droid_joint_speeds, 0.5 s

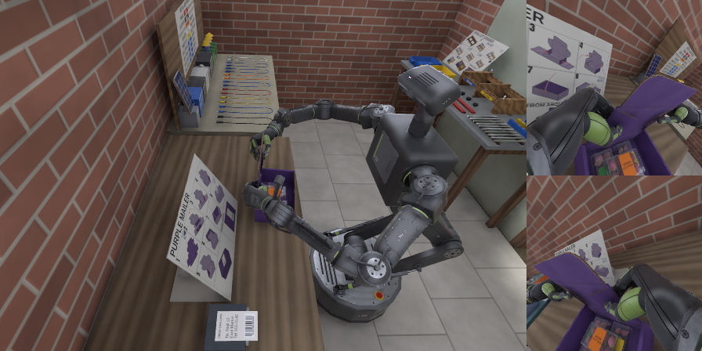R joints 62 49 -59 97 91 -31 56, 570 -82 173, -2 91 -41, 100 2 1, 3, tips 16 30 124, 22 48 125, 5 49 124, -12 49 121, -28 49 109. L joints 64 44 -57 86 108 -40 35, 581 81 173, -15 -89 -42, -99 16 0, 4, tips 14 -33 123, 20 -52 124, 4 -52 123, -12 -54 120, -27 -53 109. Torso joints 306. Base. Camera 595 815 905, -4 -73 -68, -100 1 4

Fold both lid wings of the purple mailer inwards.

[-0.03, 0.06, 0.04, 0.03, 0.08, -0.02, -0.07, 0.41, 0.000, -0.057, 0.002, -0.001, 0.077, -0.004, 0.000, 0.056, 0.002, 0.000, 0.045, 0.002, -0.002, 0.052, 0.002, -0.02, 0.05, 0.04, 0.02, 0.04, -0.03, -0.04, 0.51, 0.000, 0.051, 0.003, 0.001, -0.052, 0.004, 0.000, -0.043, 0.004, 0.000, -0.038, 0.002, -0.001, -0.043, 0.001, 0.000, 0.000, 0.000, 0.000]
